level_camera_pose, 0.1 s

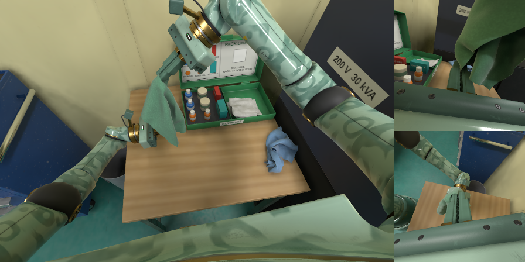R -81 283 355, -72 67 -17, -46 -28 84, 2. L -75 508 362, 98 -10 16, 16 0 -99, 2. Base. Head -11 56. Camera 687, 0 83 56, 100 0 0
R480571339428567483454472584002 L481627340598490516516500401002 B500500500 E500500

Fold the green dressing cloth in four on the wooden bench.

R482573339426566491467476591005 L479626339598493518518499402004
